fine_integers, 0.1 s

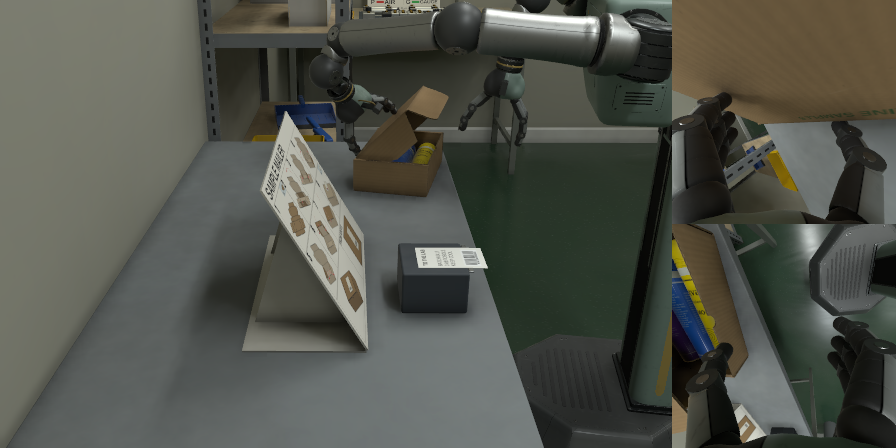R 334 21 136, 15 -1 -99, -98 8 -15, 116, tips 0 -71 145, 23 63 147, 0 63 146, -23 62 147. L 626 0 121, -36 -60 -72, 45 56 -69, 114, tips 0 67 145, 23 -66 147, 0 -65 147, -23 -65 147. Base. Camera 391 1701 624, 17 -90 -40, -98 -18 -1
33446,2130,13561,-20530,22322,-1713,11635,0,-7114,14487,2303,6266,14658,0,6291,14640,-2303,6152,14688,62616,27,12068,-8596,-26303,10972,11406,0,6694,14499,2303,-6582,14663,0,-6482,14699,-2303,-6486,14715,0,0,0

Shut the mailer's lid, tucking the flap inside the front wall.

34254,2102,16182,-21037,22876,-520,10137,0,-6414,14487,2303,5166,14658,0,5191,14640,-2303,5052,14688,62647,30,12059,-8596,-26305,10966,11435,0,6615,14482,2303,-6577,14732,0,-6513,14692,-2303,-6517,14707,1,-6,-2
